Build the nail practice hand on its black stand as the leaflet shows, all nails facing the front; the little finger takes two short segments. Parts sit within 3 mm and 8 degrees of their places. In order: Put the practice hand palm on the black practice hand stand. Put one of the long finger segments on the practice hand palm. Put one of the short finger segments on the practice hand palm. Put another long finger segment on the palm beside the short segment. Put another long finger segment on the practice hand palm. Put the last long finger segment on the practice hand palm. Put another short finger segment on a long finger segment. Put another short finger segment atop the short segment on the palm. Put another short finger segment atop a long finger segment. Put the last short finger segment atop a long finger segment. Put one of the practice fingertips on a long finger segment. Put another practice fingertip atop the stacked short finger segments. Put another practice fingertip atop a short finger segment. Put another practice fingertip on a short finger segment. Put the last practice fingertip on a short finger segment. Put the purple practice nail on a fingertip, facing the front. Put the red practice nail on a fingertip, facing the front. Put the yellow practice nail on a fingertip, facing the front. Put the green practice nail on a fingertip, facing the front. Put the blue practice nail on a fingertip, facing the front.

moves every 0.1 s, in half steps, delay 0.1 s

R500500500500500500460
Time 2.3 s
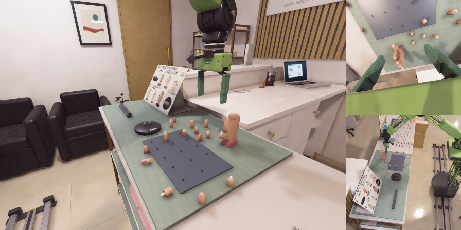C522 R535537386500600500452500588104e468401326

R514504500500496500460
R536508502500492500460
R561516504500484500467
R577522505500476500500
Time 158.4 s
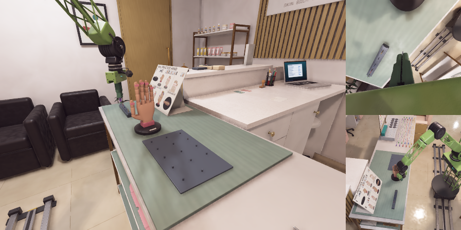C522 R436552440500600500494500400000e400415358

R551458423498430501500
R557458428498436501500
R559464434498444501500
R557470438500452500500
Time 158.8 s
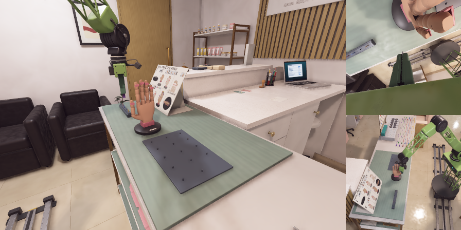C522 R447543425500600500541500409000e405406346

R548480447499464498500
R538488456499476498500
R528502473500488500500
R516510484500496500500
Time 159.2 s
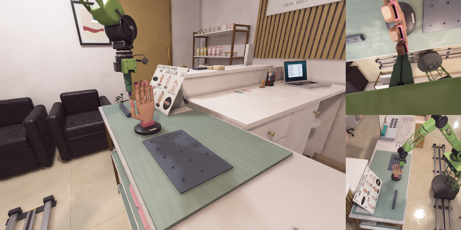C522 R455540416500600500558500418000e408403340

R507510493
hold
hold
hold
R500502500
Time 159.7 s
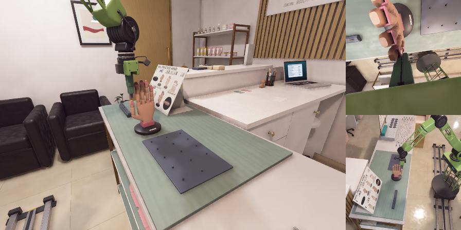C522 R457542414500600500558500419000e410404339

R500506500
R501510502
R500512503
R498510501
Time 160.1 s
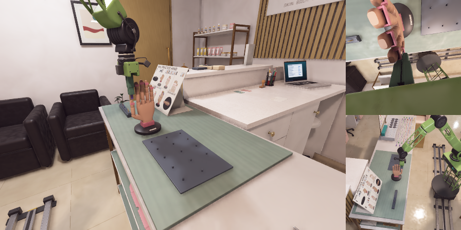C522 R457543414500600500558500419000e410404340

R500510500
R500510500
R500512500
R500510500
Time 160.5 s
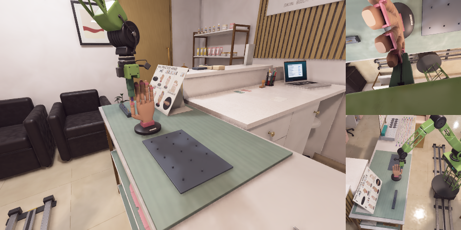C522 R457546414500600500558500419000e411405341

R500510500
R500512500
R500510500
R502508499
